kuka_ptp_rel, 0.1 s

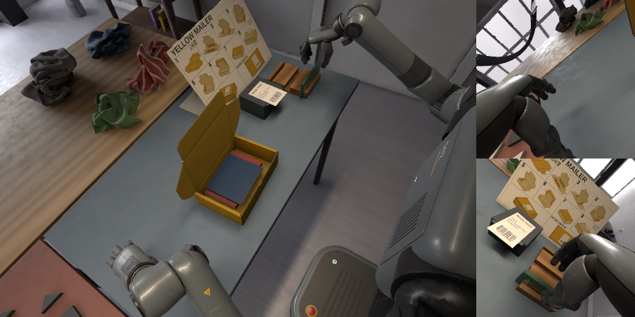R joints -1 43 20 118 47 -84 5, 505 -459 157, 1 0 -100, 100 2 1, 44, tips 17 16 124, 26 77 125, 6 77 125, -15 78 121. L joints 2 34 -1 121 24 -74 18, 556 340 114, 14 1 -99, -99 0 -14, 96, tips 17 17 120, 30 -110 121, 6 -111 123, -18 -111 119. Torso joints 662. Base. Camera 230 311 794, 37 -41 -83, -83 -55 -10

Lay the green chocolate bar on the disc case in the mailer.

R: PTP_REL {A1 0.52, A2 -0.34, A3 -0.99, A4 -3.51, A5 -0.37, A6 2.62, A7 -1.93}
R: GRIP(44.2)
L: PTP_REL {A1 -0.09, A2 0.00, A3 0.05, A4 0.11, A5 0.01, A6 0.00, A7 -0.01}
